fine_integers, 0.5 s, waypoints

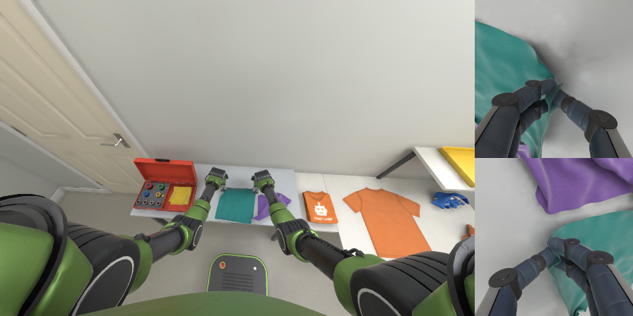R 560 -70 63, -17 14 -98, -97 12 19, 0, tips 0 -4 145, 12 3 147, -12 3 147. L 557 129 64, -16 -14 -98, 97 15 -18, 0, tips 0 4 146, 12 -6 148, -12 -3 147. Base. Camera 108 6 1036, 59 5 -81, 8 -100 0
55985,-6961,6288,20295,-23253,-3373,0,0,-427,14546,1152,269,14722,-1151,315,14727,55733,12879,6361,-19960,-23635,3266,0,0,350,14590,1151,-565,14815,-1152,-343,14661,0,0,0

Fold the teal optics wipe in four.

59183,-6878,4771,20454,-23367,-3051,0,0,1717,13327,1152,-1551,13761,-1151,-1485,13775,58983,12886,4864,-20083,-23752,3061,21,0,-1996,13219,1152,1553,13731,-1151,1413,13747,0,17,0
